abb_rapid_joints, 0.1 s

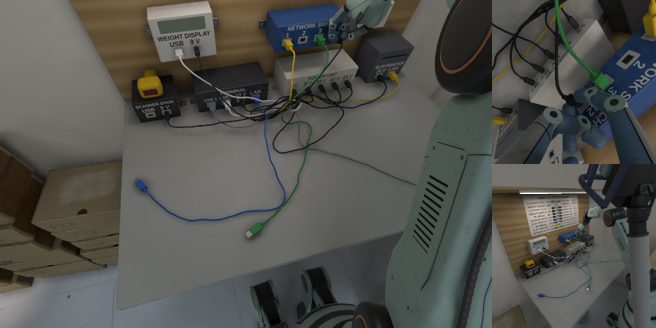R joints 27 22 67 25 61 -46, 604 -212 1035, 45 10 -89, 87 18 46, 18, tips 0 28 101, 12 1 145, -11 -3 143. Torso joints 133. Base. Head -15 56. Camera 55 192 1371, 54 -14 -83, -26 -97 0
MoveAbsJ [27.2,21.6,66.9,25.0,61.1,-45.8], vmax, fine, tool0;
g_MoveTo 18.5;
Set_thumb [0.0,28.3,101.5];
Set_index [12.1,1.0,144.6];
Set_middle [-11.0,-2.6,143.1];
Set_torso [133.2];
Set_base [0.0,0.0,0.0];
Set_head [-14.9,55.9];

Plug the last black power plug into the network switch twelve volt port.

MoveAbsJ [26.5,19.5,70.8,24.0,56.0,-40.3], vmax, fine, tool0;
g_MoveTo 3.5;
Set_thumb [0.0,28.2,101.5];
Set_index [-7.2,-1.6,134.6];
Set_middle [6.4,-1.7,134.6];
Set_base [0.3,0.0,0.0];
